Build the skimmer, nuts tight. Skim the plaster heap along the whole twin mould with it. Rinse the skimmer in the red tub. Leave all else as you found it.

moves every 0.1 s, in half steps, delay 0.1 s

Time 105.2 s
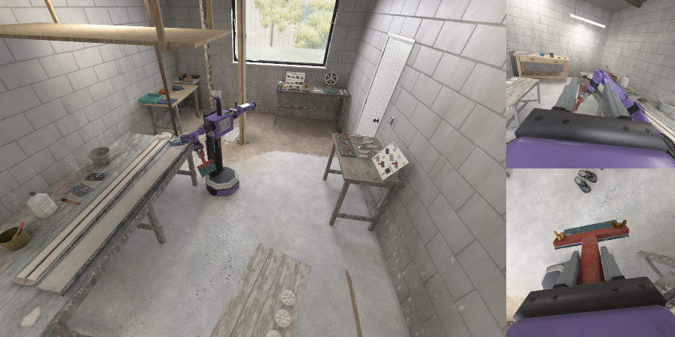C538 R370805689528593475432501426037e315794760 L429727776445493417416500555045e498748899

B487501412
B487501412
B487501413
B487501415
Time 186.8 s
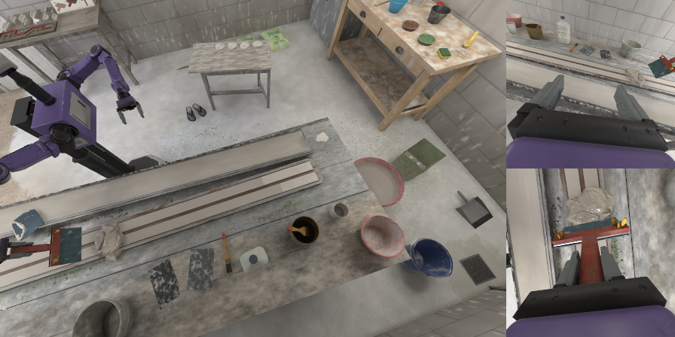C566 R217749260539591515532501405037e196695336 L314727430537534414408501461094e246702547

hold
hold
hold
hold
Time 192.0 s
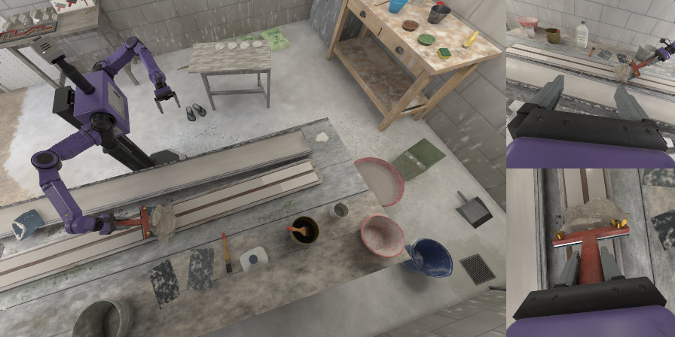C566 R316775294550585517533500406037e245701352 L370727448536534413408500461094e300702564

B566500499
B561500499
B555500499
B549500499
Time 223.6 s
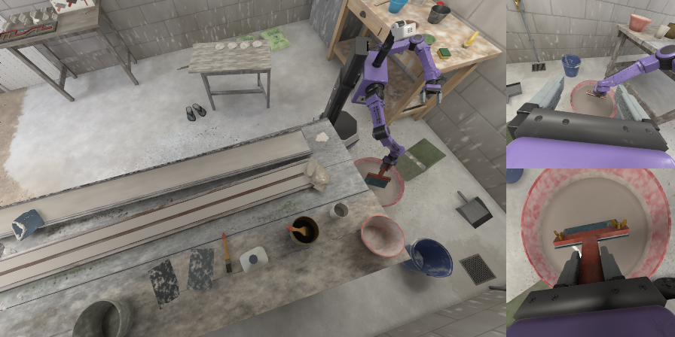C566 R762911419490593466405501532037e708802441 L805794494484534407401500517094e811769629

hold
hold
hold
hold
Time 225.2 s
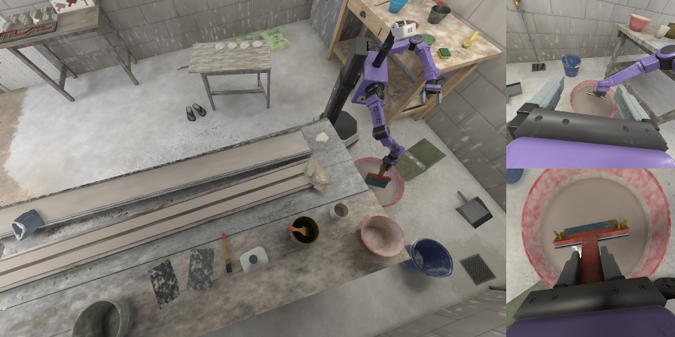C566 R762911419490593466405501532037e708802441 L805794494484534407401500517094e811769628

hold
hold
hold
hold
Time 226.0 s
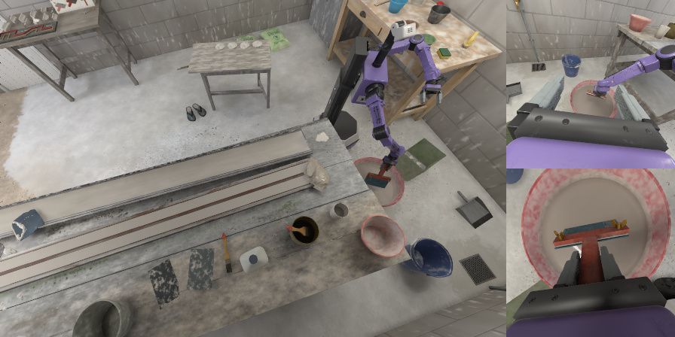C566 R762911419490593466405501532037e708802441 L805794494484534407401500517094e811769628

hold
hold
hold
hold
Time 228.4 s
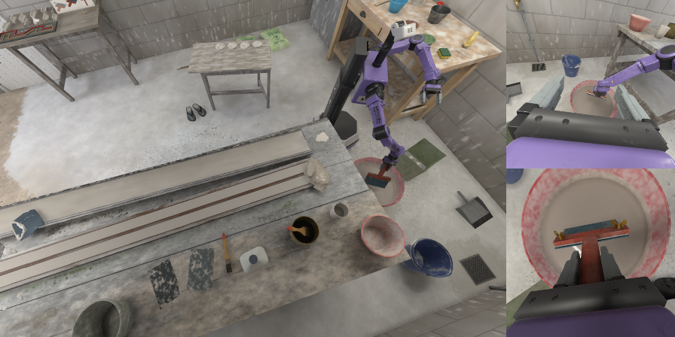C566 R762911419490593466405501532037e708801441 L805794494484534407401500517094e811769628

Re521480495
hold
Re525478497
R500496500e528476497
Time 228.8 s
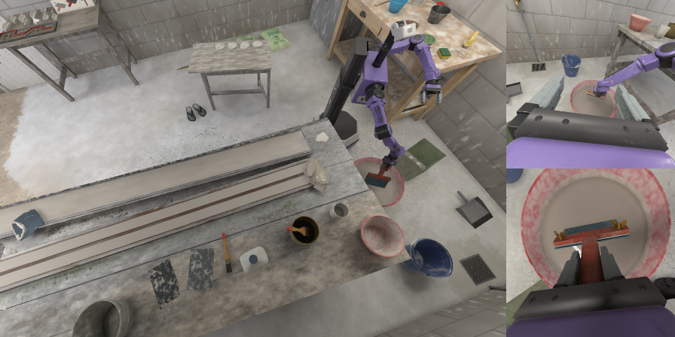C566 R762911419490593466405501532037e710799441 L805794494484534407401500517094e811769629

Re533472498
Re538470501 Le500500500
Re542466499
Re552462503 Le500500500
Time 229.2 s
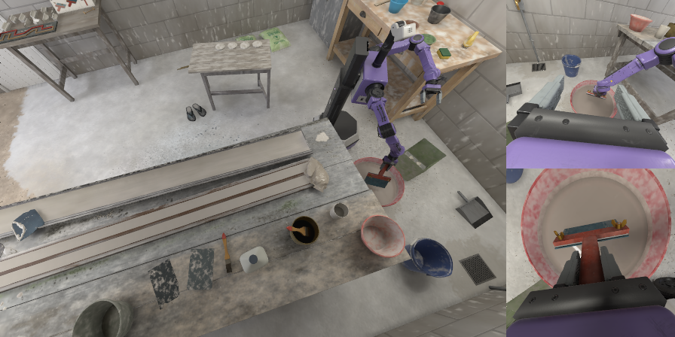C566 R763911419490593466405501532037e715795441 L805794494484534407401500517094e811769629

Re564456509
R499496499497500503500e569458512
Re578458517
Re585456524
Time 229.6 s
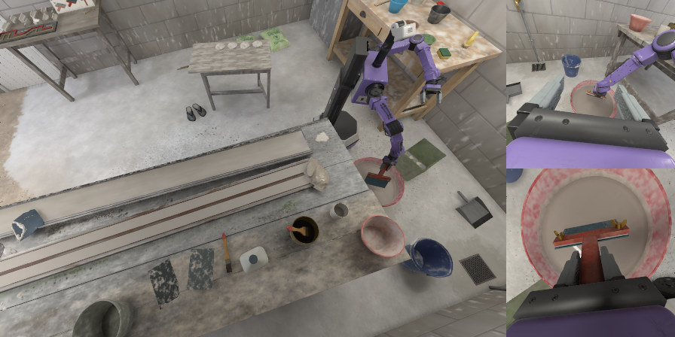C566 R763911419490593466405501532037e724789442 L805794494484534407401500517094e811769628

Re590456531
Re592462537
Re594466544
R500476497e571462539
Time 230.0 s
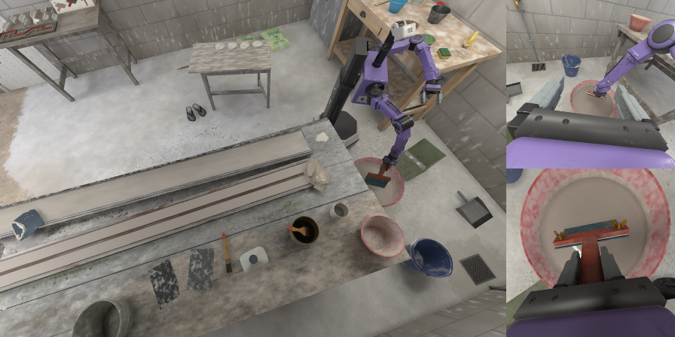C566 R762911419489593466405501532037e737783446 L805794494484534407401500517094e811769628

R500450497e539448529
R501412499497502500500e500420520
R500380500e475396520
R497360497e457382525
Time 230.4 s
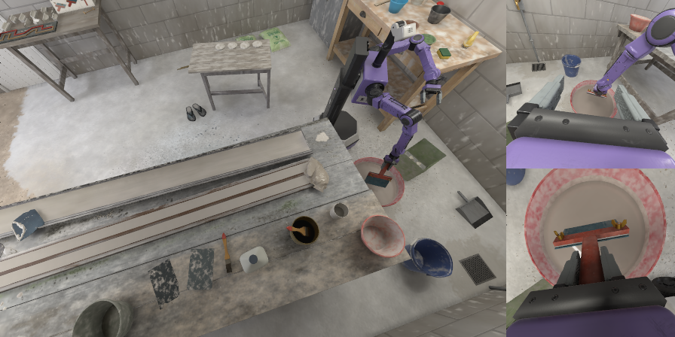C566 R762906419489593465405501532037e744775451 L805794493484534407401500517094e811769628

R490350490e444380529
R478350479496506501500e441384538
R464354465493512504500e441396540
R450362448492520506500e438412541
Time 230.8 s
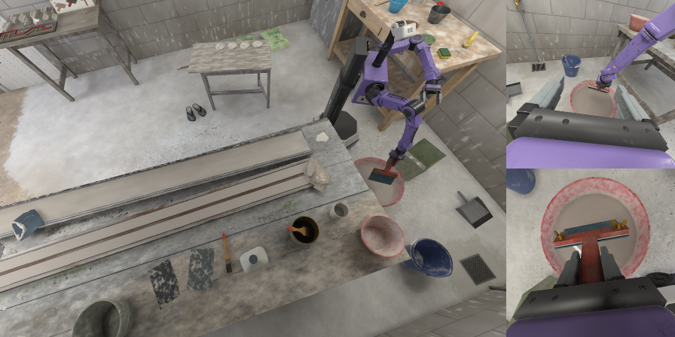C566 R762883417489593465406501533037e737756455 L805794494484534407401500517094e811769628

R438368437489524506500e437426536
R430374432489526506500e443436539
R425376430489526506500e464438549
R427372437489526506500e490438562
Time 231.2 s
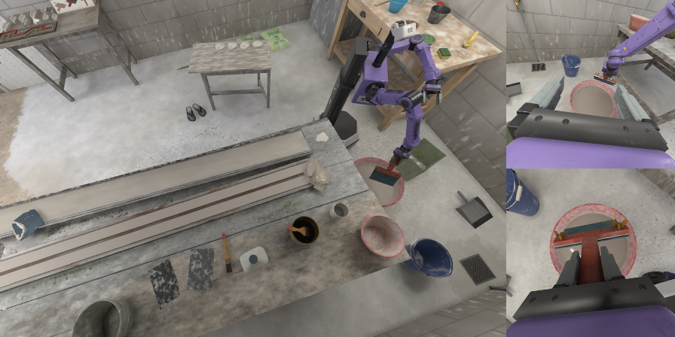C566 R753863409482591462410501544037e726743460 L805794494484534407401500517094e811769628

R428366447489526506500e505438575
R433358463489526506500e515438585
R437354478489526506500e517442592
R443350495492524506500e521446599
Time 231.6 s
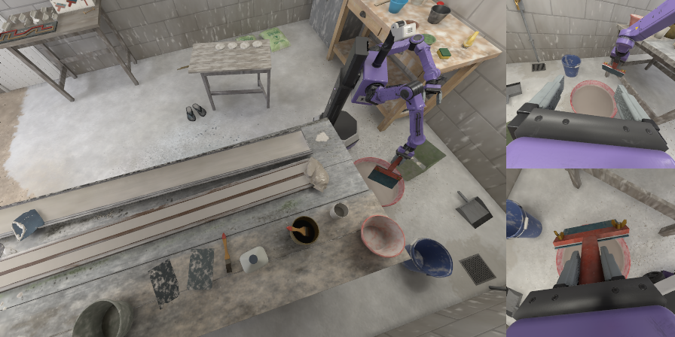C566 R741843400474589461417501556037e724734471 L805794494484534407401500517094e811769628

R449348509493522504500e519452602
R454348522496522504500e511456603
R457350533496520504500e509462603
R460350542496520504500e507470602
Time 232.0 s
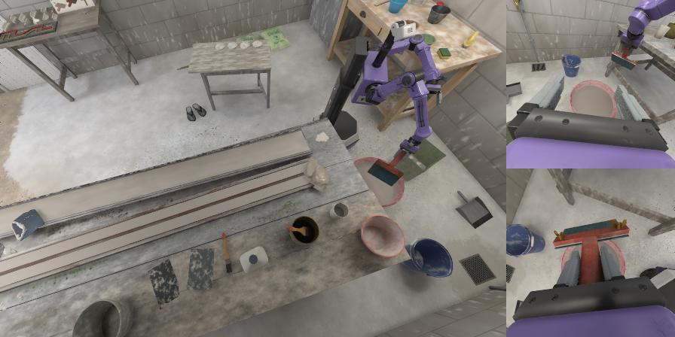C566 R733820400468587462426501567037e726725486 L805794494484534407401500517094e811769628

R462352544496520504500e513478602
R463352547496520504500e517486595
R464352546496520504500e525494589
R463352547497520503500e520498577
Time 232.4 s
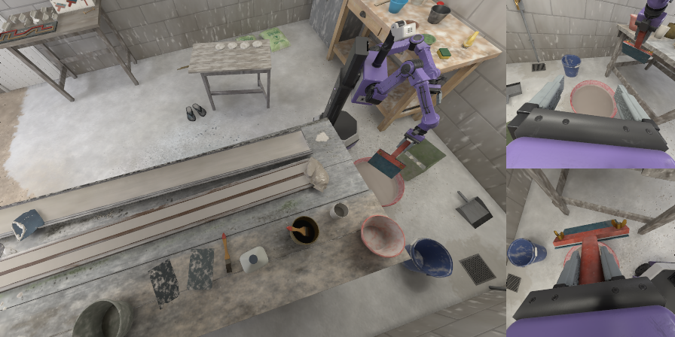C566 R726797406462586465434501575037e727721502 L805794494484534407401500517094e811769628

R458352543496520504500e512500562
R440368528496518504500e512502539
R415388504496516504500e506500511
R394426475497512506500e507502479
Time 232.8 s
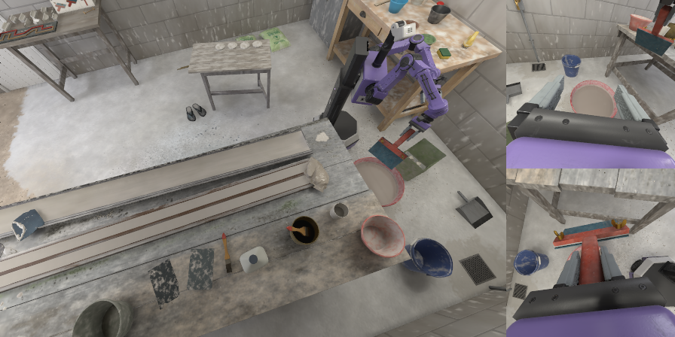C566 R719774412458585469443502582037e729721512 L805794494484534407401500517094e811769628

R378462448496506507500e496502452
R372492431e481500434
R369506423496500507500e463500423
R367512421e465506416
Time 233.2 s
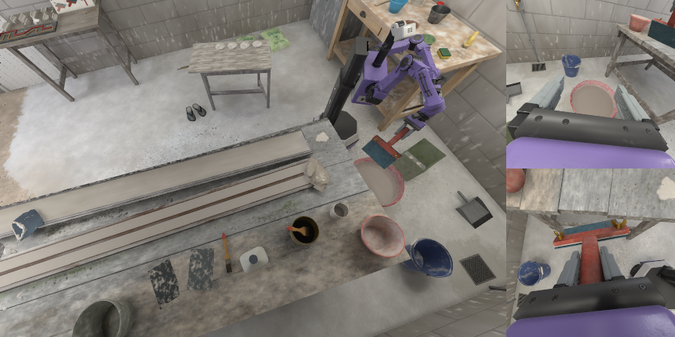C566 R702766406455584470447502585037e728721507 L805794494484534407401500517094e811769629

R367516419496500507500e465512410
R367518419e456518407
R367518419496500507500e451524407
R369516420e450532405
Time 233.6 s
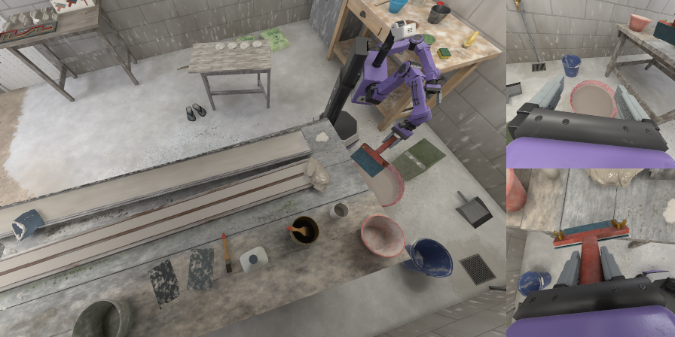C566 R681768394453583469447502585037e721722494 L805794494484534407401500517094e811769629

R373516421496500507500e455538403
R390512432e463540414
R416510446e472536431
R447504465e482526455
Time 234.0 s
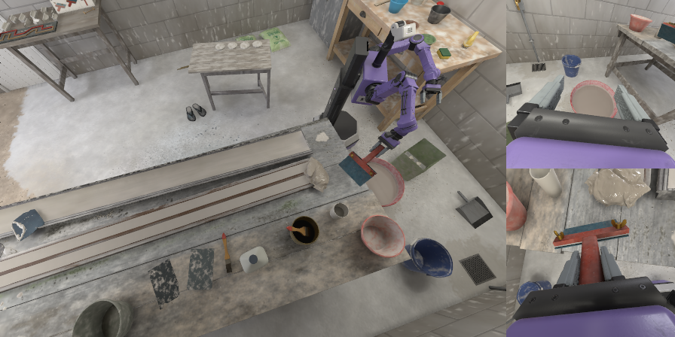C566 R661771381452582468447502585037e714727479 L805794494484534407401500517094e811769629

R473500482e493514476
hold
hold
hold
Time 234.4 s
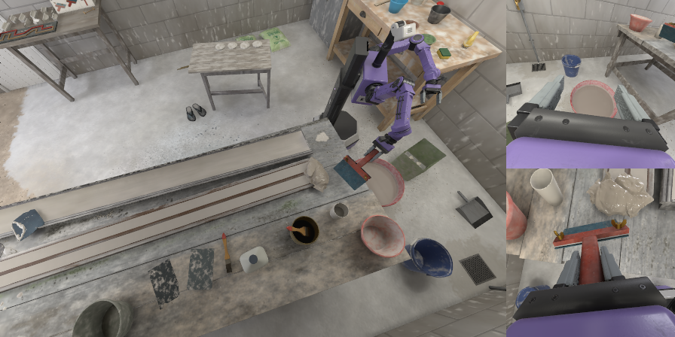C566 R654772377451581468447502585037e711730473 L805794494484534407401500517094e811769629

R497516500497500506500
R496538499494500509500
R497564497493498513500
R503582500490500519500
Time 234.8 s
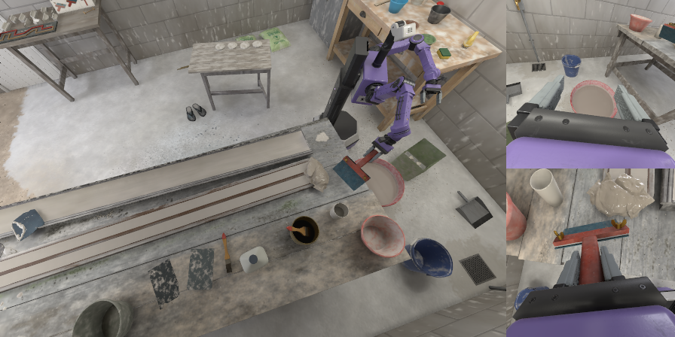C566 R654775377449579467447502585037e712730473 L805794494484534407401500517094e811769629

R513586507486500526500
R523582517482500533500
R531574522478500537500e608520501
R534568525477500539500e619538495
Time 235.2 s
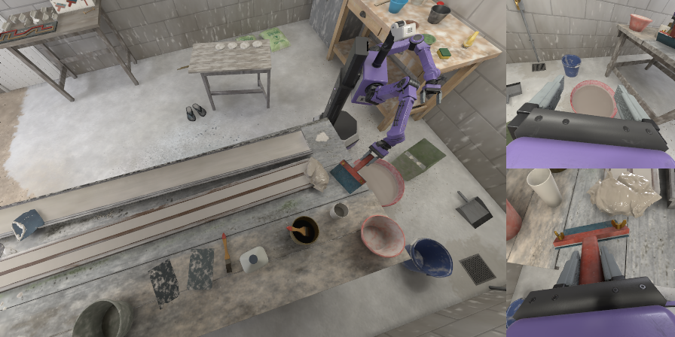C566 R655788377440570461447501585038e721731473 L805794493484534407401500517094e811769628

R534568522477500539500e630562487
R531570519477500539500e644596475
R527572518478500537500
R523572517479500536500
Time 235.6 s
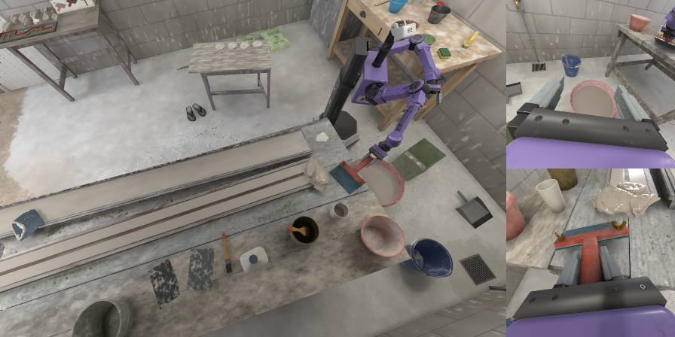C566 R660798380427549453446501584038e741739472 L805794494484534407401500517094e811769629

R516566515479500533500e618676478
R510560513482502530500e590676487
R504550510485502524500
R503542508488502521500
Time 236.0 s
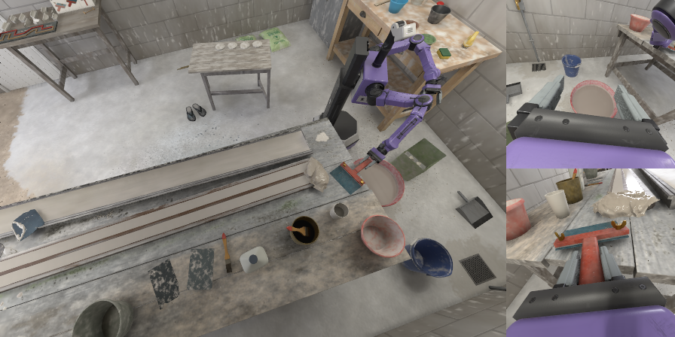C566 R663809382420528447445501584037e763767468 L805794494484534407401500517094e811769629

R500528508
R500516506497502506529
hold
hold
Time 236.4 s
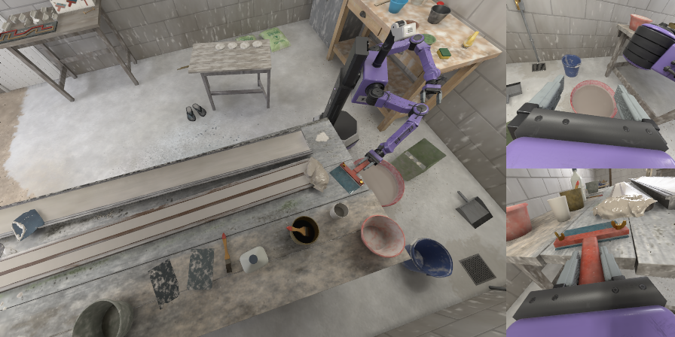C566 R664814383417517446446501584042e768785468 L805794494484534407401500517094e811769628

hold
hold
hold
R513494510500500500528
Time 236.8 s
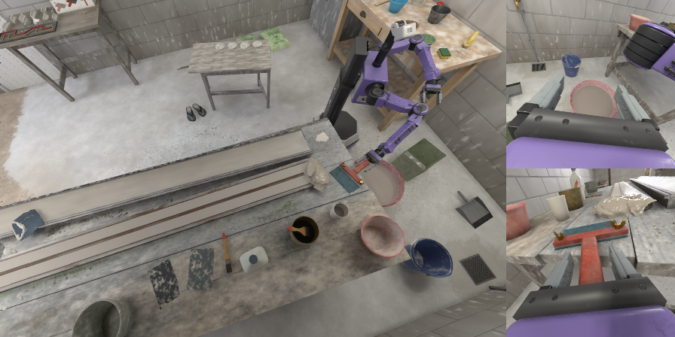C566 R664815383417518447446501584066e768784468 L805794494484534407401500517094e811769628

R529488519
R547466529500496500500
R557440536501494499500
R553414532501490499500
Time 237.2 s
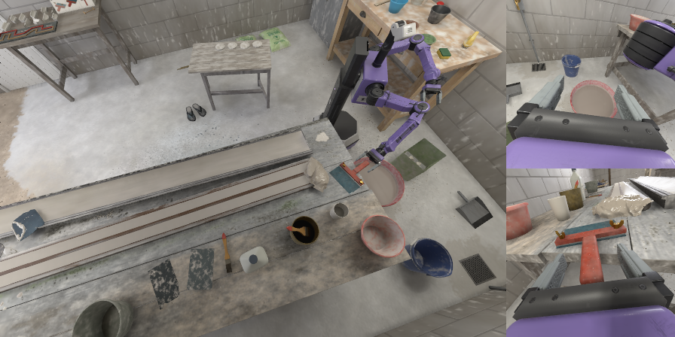C566 R667813385417518446446500584094e770782472 L805794494484534407401500517094e811769628

R543396525501488499500
R529390517501488499500
R520392511501488499500
R513412507501490499500
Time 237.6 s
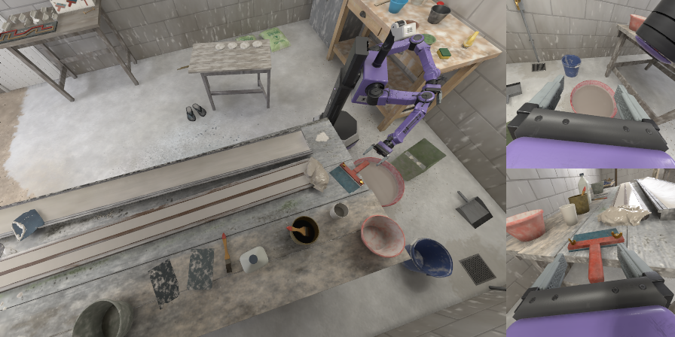C566 R675798389421519442441500580094e773768482 L805794494484534407401500517094e811769628

R509434506
R506462503
hold
hold
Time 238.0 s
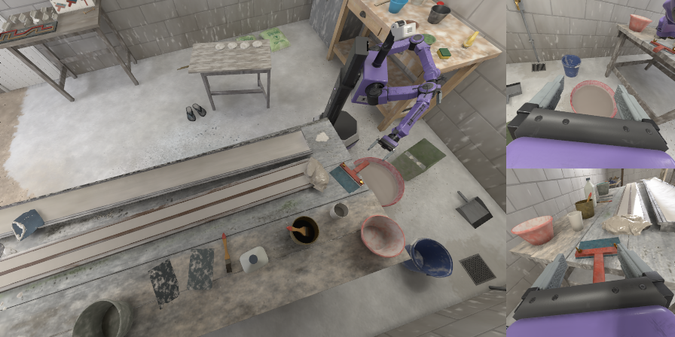C566 R677787390424520438437500578094e770757488 L805794494484534407401500517094e811769628

hold
hold
hold
hold
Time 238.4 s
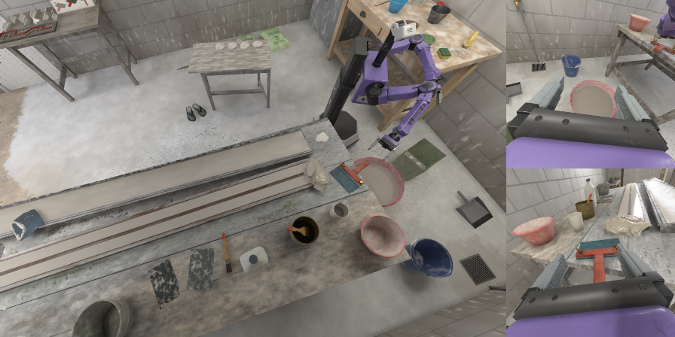C566 R677786390424520438437500578094e770756488 L805794494484534407401500517094e811769628

hold
hold
hold
hold
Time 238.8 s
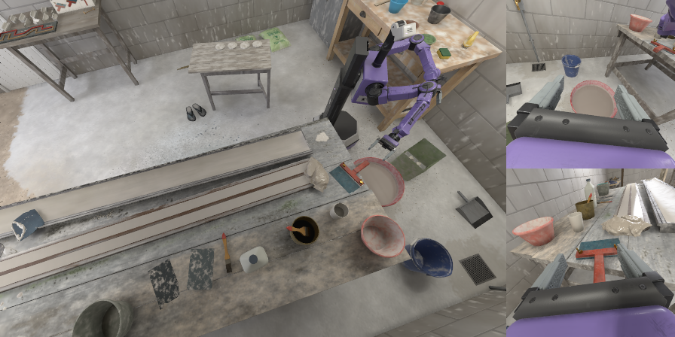C566 R677786390424520438437500578094e770756488 L805794494484534407401500517094e811769629

hold
hold
hold
hold
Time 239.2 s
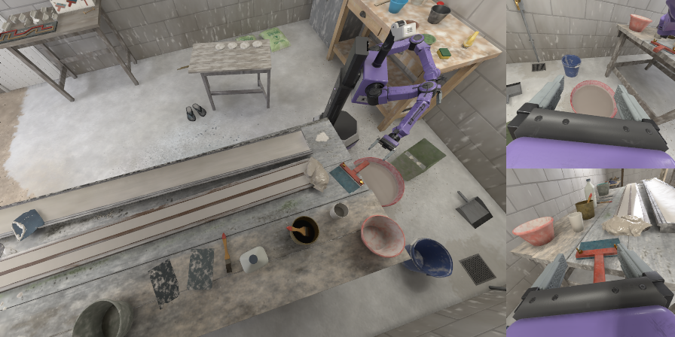C566 R677786390424520438437500578094e770756488 L805794494484534407401500517094e811769629

hold
hold
hold
hold
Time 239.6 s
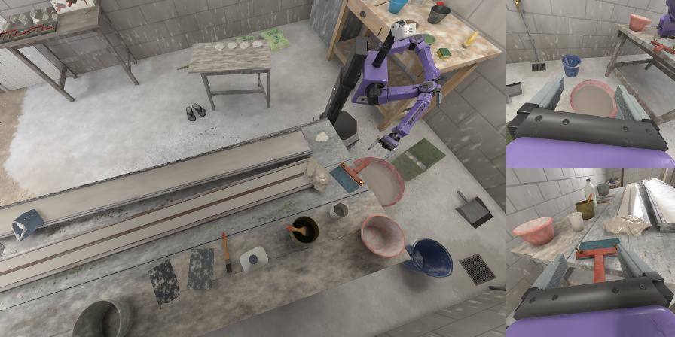C566 R677786390424520438437500578094e770756488 L805794494484534407401500517094e811769629

done
